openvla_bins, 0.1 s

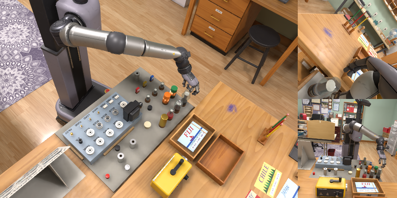R 201 -51 1193, -11 56 82, 75 59 -30, 47, tips 13 10 104, 20 69 105, 5 70 105, -9 34 55. Base. Camera 1089, 11 -56 -82

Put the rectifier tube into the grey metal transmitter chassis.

127 133 135 128 128 128 122 128 132 128 128 128 128 128 128 128 128 128 128 128 128 128
